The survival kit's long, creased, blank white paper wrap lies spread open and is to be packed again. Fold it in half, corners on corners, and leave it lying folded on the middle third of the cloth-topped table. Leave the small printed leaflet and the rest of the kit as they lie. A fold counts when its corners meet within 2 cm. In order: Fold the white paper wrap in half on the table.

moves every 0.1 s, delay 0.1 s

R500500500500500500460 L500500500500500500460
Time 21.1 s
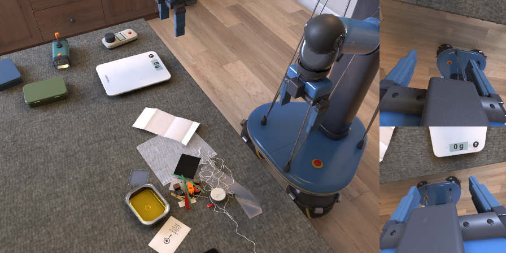C548 R486646487500600500453500588094e550606531 L566656403500600500453500588094e625622450

R494501492498497502460 L490498502500505501460
R485502480494492506460 L475494504500512502460
R479503472491490508460 L464492505500516502500
R477503469490489509460 L462492506500517503500
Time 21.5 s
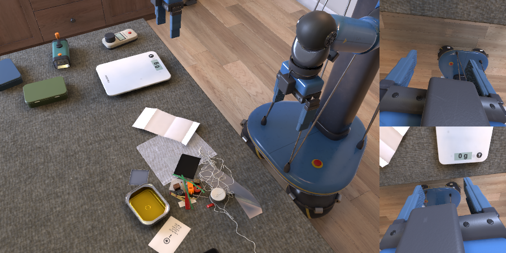C548 R482647481495600494446502584068e550605530 L559654404498600500464499593092e622621449

R478501468490489509460 L462492507500518503460
R481500468491489509460 L463492508500518503460
R482498468491488510466 L463491508500517503460
R483497468490488510500 L464491508500517503500
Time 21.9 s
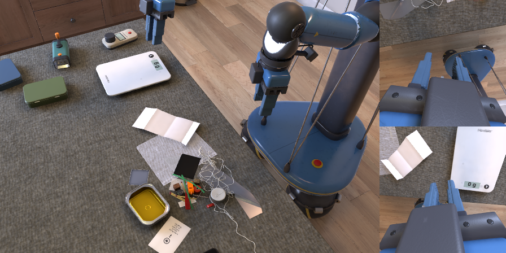C548 R473647468484597479432505574013e547601527 L542651407495600501491498600034e612616446

R483495468490489509500 L464491508500517503500
R484495467490489509500 L463492508500517504500
R486494467490489509500 L463492509500518504500
R488493468490489509500 L464491509500518503500
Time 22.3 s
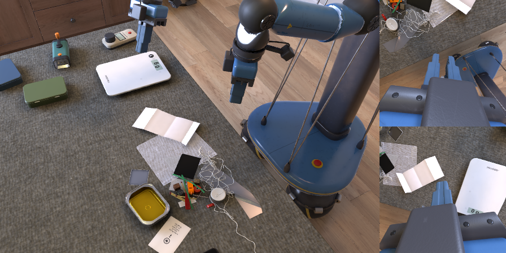C548 R465646453477590462420504560000e544597523 L526647411491600503517498599016e602610444

R489491467490489510500 L465491509500517503500
R491491468490489509500 L465491509500517503500
R494493477493491507500 L474493508500513503500
R497496490 L489496504
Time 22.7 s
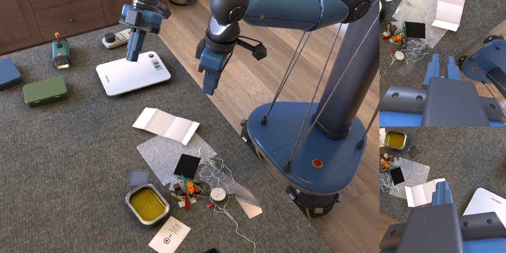C548 R461643440473580447411501546000e541592520 L510644415488599506542499591016e590601443

hold
L501499500
hold
hold
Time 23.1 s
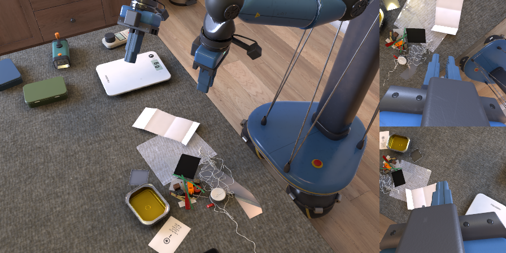C548 R461642439473579445410500544000e540590519 L509643416487599506544500590016e589600443

L500501500
R499503500e500504500 L500504500e500504500
R500509500e500510500 L501509500e500509500
R500515500e500516500 L501514500e500515500
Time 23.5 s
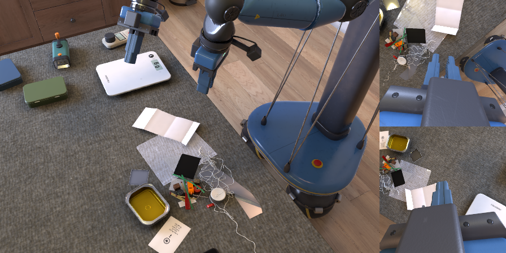C548 R460644439473579445410500544000e540591519 L509645416487599506544500590016e589600443

R500520500e500520500 L500519500e500519500
R500524500e500521500 L500525500e500521500
R500525500e500521500 L500526500e500521500
R500524500e500521500 L500524500e500521500
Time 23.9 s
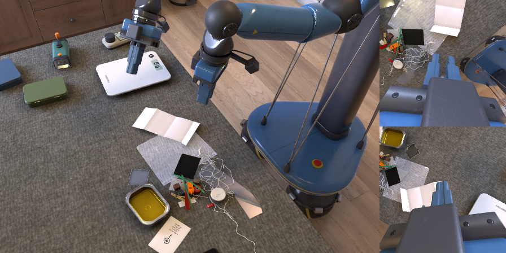C548 R460653439473579445410500544000e540599519 L509655416487599507544500590016e589608443

R500521500e500521500 L500521500e500521500
R500519500e500521500 L501519500e500521500
R500519500e500521501 L501519500e500521500
R500520500e500522501 L500520500e500520500
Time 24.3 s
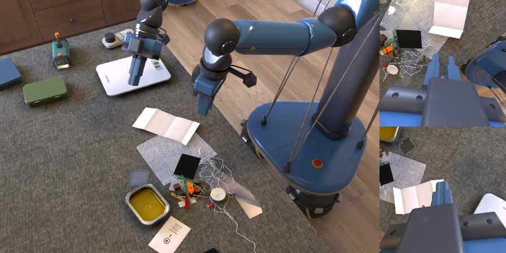C548 R460663439473579445410500544000e540608519 L509664415487599506544500590016e589618443

R500520500e500522501 L500520500e499520500
R500521500e500522501 L500521500e500521500
R501522500e500522501 L500522500e500521500
R501521500e500521501 L500521501e500521500
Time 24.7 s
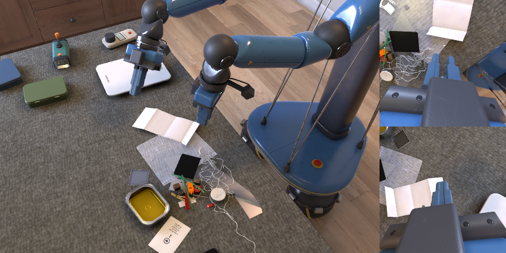C548 R460672439473579445410500544000e540617519 L509674415487599506544500590016e589627443

R500519500e500521501 L500519501e500520500
R500519500e500521501 L501520500e500520500
R500518500e500521501 L500519500e500520500
R500515500e500522501 L500514500e499519500
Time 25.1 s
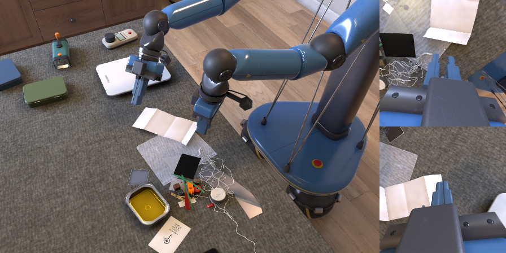C548 R460681438473579445410500544000e540627519 L509683415487599506544500590016e589637443

R500509501e500516501 L500508500e499514500
hold
hold
R501500500
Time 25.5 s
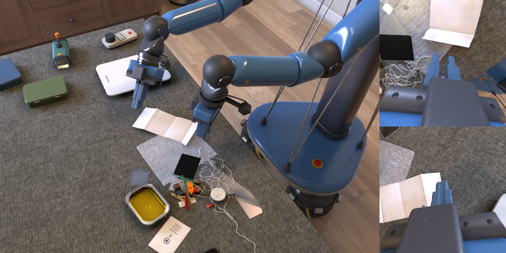C548 R460685439473579445410500544000e540633519 L509686415487599506544500590016e589642442

hold
hold
R500501500
R500502501
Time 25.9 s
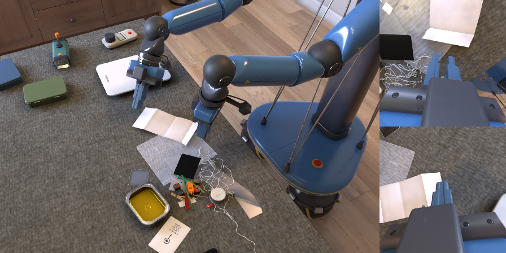C548 R460685439473579445410500544000e540633519 L509686415487599506544500590016e589642442

R500503501
R501505501
R501505501499500500500
R500505502
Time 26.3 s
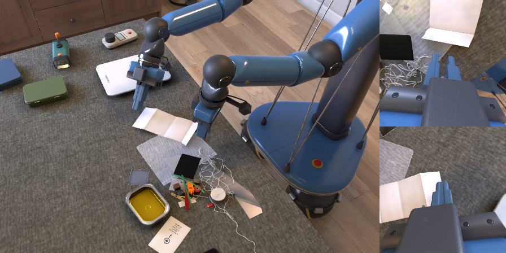C548 R460686439473579445410500544000e540633519 L509686415487599506544500590016e589642442

R500504502
R501505501
R501505501
R500505501
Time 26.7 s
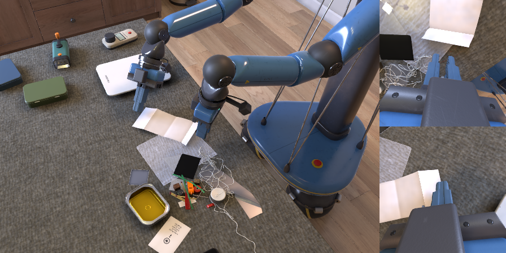C548 R460689440473578444410500544000e540633520 L509686415487599506544500590016e589642442

R500505500
R500505500
R501505500
R500505500
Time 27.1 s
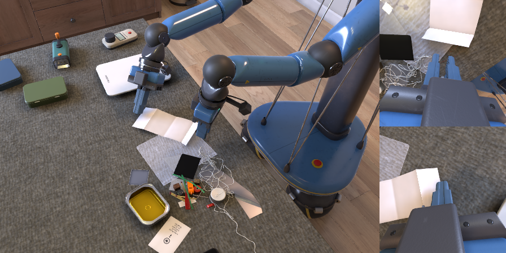C548 R460691440473578444410500544000e540633520 L509686415487599506544500590016e589642442

R500505500
R500507501
R500509500
R500501500
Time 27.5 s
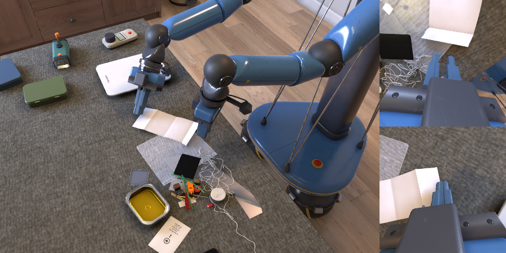C548 R460692440472578444410500544000e540632520 L509686416487599506544500590016e589642443

hold
hold
hold
hold
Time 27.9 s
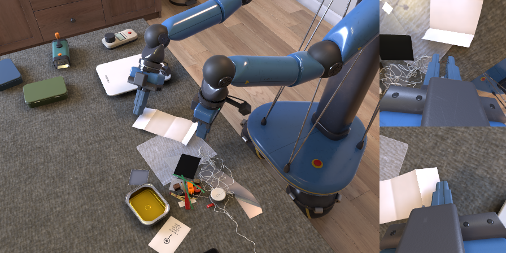C548 R460692439473578444410500544000e540633520 L509686415487599506544500590016e589642442

R500501500
L499503502499500499500
R501503501 L498512506498500496500
L497518508498500495500
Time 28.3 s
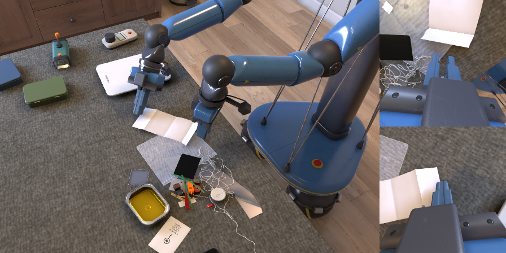C548 R460692439473578444410500544000e540633519 L509687416489599505544500590016e589642443

L497515505
L496509502
L494504503
L493501504501500503500
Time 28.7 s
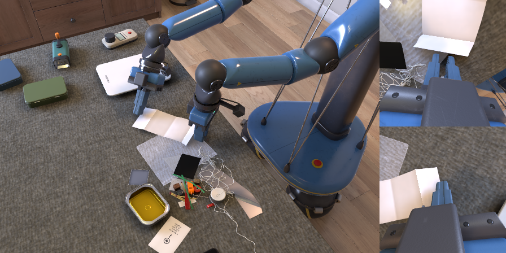C548 R460692440472578444410500544000e540633520 L507693418492600504544500590016e586641444

L494498503504500509500
L497497501507500514500
L498497500508500517500
L497497500508500517500
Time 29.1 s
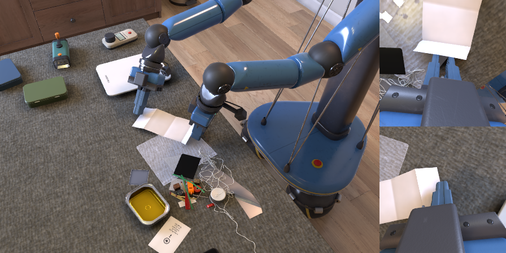C548 R460692440472578444410500544000e540633520 L505692419474596513544500590016e593646444

L496497502508500517500
L495496502508500517500
L494497502508500517500
L492497504508500516500
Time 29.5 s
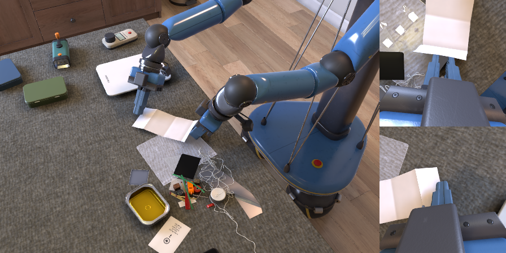C548 R460692440472578444410500544000e540633520 L503690420454586522544500590016e600651443

L490497505507500514500
L487494506505500510500
L484489507502500505500
L481486509
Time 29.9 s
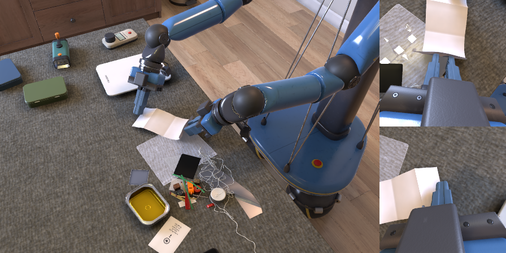C548 R460692440472578444410500544000e540633520 L499688422439574530544500590016e604654443

L477486512500500499500
L475488513499500498500
L475493512498500497500
L476498512498500497500
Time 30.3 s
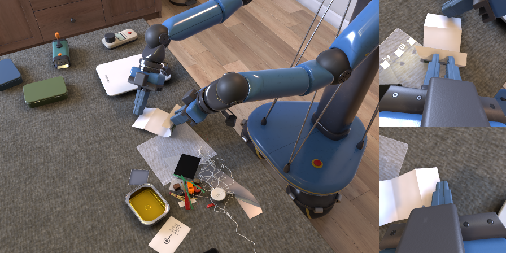C548 R460692440472578444410500544000e540633520 L488683428440575529544500590016e597649444

L477502512499500498500
L482504509
L491502504
hold
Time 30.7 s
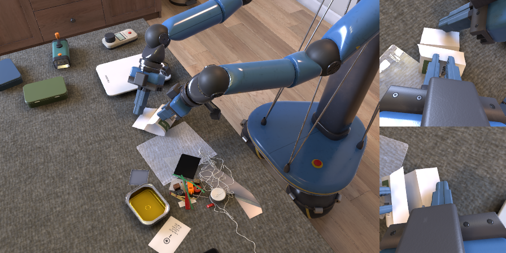C548 R460692440472578444410500544000e540633520 L480683432442577528544500590016e588643444

hold
L492503503
L484506507
L481508509
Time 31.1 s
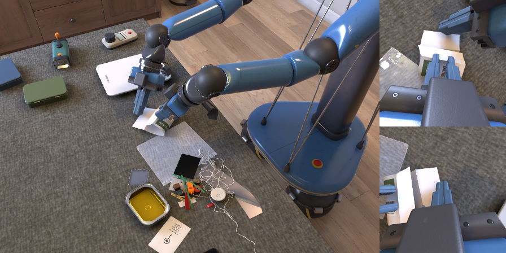C548 R460692440472578444410500544000e540633520 L477684433442577528544500590016e587641444

L482509508
L489505505
hold
L500500499
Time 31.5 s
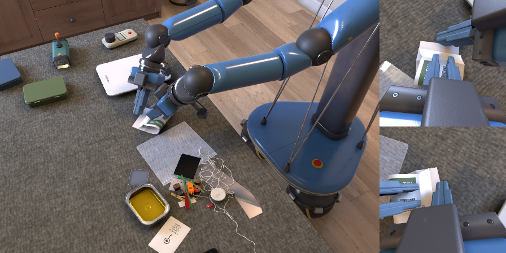C548 R460692440472578444410500544000e540633520 L471687436442577528544500590016e581635445

hold
hold
L496504502502500503500
L494508503504500506500
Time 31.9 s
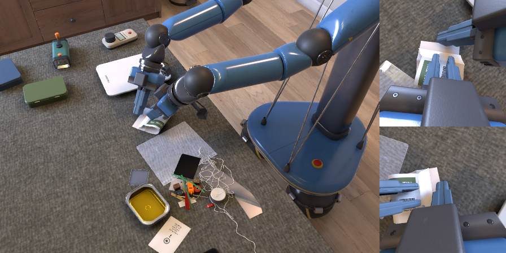C548 R460692440472578444410500544000e540633520 L471687436442576528544500590016e581635445

L495510502503499505500
L498510500502499503500
R500498501501499499500 L500506500501500502500
R501493502502499499500
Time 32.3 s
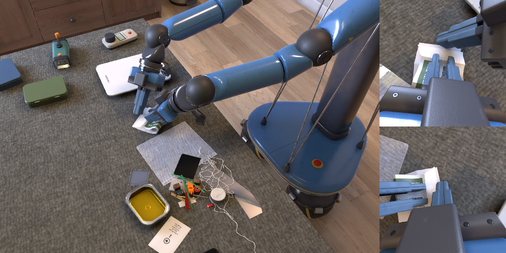C548 R460692440473578444410500544000e540633520 L469691437437571531543499590015e581634444

R507492502
R515498503
R512506502
R504510500 L501501500499500499500
